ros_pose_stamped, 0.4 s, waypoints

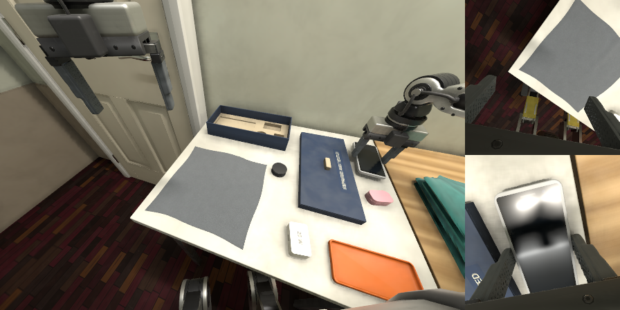R 409 -474 28, -1 0 -100, -48 -88 1, 70. L 381 133 253, 0 0 -100, 0 -100 0, 110. Base. Head -6 46. Camera 120 -9 381, 69 -7 -72, -11 -99 0
right_pose: {position: {x: 0.4093, y: -0.4739, z: 0.0278}, orientation: {x: 0.969, y: -0.246, z: -0.002, w: 0.003}}
right_gripper: {position: 0.0696}
left_pose: {position: {x: 0.3810, y: 0.1332, z: 0.2535}, orientation: {x: -1.000, y: 0.000, z: 0.001, w: 0.000}}
left_gripper: {position: 0.1100}
base: {forward: 0.0000, left: 0.0000, turn_left: 0.000}
head: {pan: -0.106, tilt: 0.802}

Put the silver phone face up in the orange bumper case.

right_pose: {position: {x: 0.4094, y: -0.4734, z: 0.0886}, orientation: {x: 0.969, y: -0.246, z: -0.002, w: 0.003}}
right_gripper: {position: 0.0595}
left_pose: {position: {x: 0.3807, y: 0.1335, z: 0.2536}, orientation: {x: -1.000, y: -0.001, z: 0.000, w: 0.000}}
base: {forward: -0.0001, left: 0.0000, turn_left: 0.000}
